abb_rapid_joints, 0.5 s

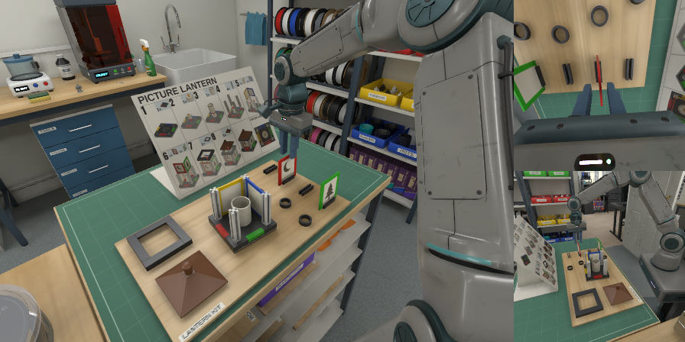R joints 34 34 33 90 -20 62 -104, 596 -109 109, 1 0 -100, 95 31 1, 24. Torso joints 435. Camera 49 236 492, 75 -34 -57, -43 -90 -2
MoveAbsJ [34.2,33.7,32.8,89.8,-19.8,61.9,-104.3], vmax, fine, tool0;
g_MoveTo 23.9;
Set_torso [434.5];

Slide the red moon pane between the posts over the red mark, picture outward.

MoveAbsJ [33.7,35.2,31.9,91.6,-20.8,58.7,-103.5], vmax, fine, tool0;
